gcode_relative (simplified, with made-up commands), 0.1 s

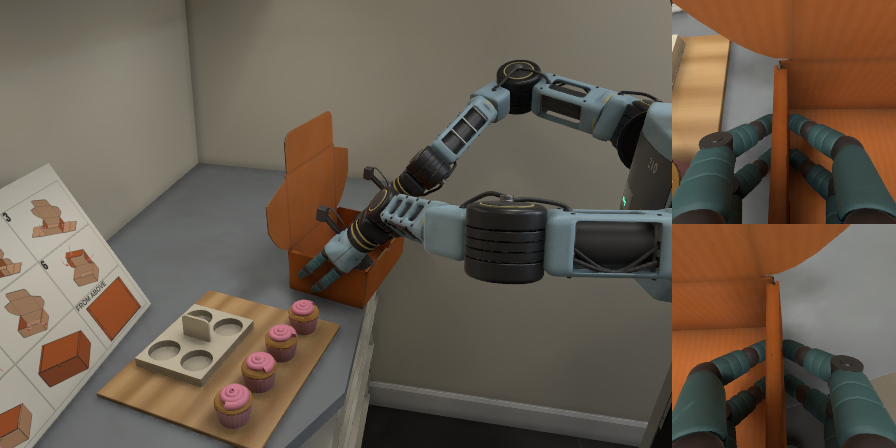R 596 -190 901, 60 -14 -79, -22 -98 0, 2, tips 19 -15 127, 19 3 128, -19 5 127, -19 -14 127. L 647 29 898, 65 -9 -76, -19 -98 -5, 5, tips 19 10 131, 19 -11 131, -19 -10 130, -19 10 130. Base. Camera 408 899 1463, 20 -87 -45, -97 -24 3

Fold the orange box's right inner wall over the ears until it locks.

T1 G91 G1 X0.0 Y0.0 Z0.0 A0.0 B0.0 C0.0 S0.0
T2 G91 G1 X0.1 Y0.0 Z-0.7 A0.0 B0.0 C0.0 S0.0
T2 M100 (index) 0.0 -1.2 0.2
T2 M100 (middle) 0.0 -1.2 0.2
T2 M100 (ring) 0.0 1.5 0.6
